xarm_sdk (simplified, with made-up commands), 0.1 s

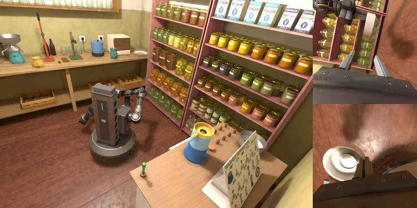R 473 12 305, 0 0 -100, -50 -87 0, 4. L 494 238 289, 47 -88 1, 0 -1 -100, 57. Base. Camera -1302 -707 1685, 82 14 -55, 24 -97 11
right.set_servo_cartesian([472.9, 11.8, 304.7, -179.9, 0.1, -29.9])
right.set_gripper_position(28)
left.set_servo_cartesian([493.5, 237.8, 289.4, -89.7, -0.1, -152.1])
left.set_gripper_position(444)
base.move(0.0, 0.0, 0.0)

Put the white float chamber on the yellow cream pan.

right.set_servo_cartesian([470.3, 3.0, 309.6, -179.9, 0.0, -29.9])
right.set_gripper_position(31)
left.set_servo_cartesian([493.5, 237.5, 289.5, -89.6, 0.0, -152.0])
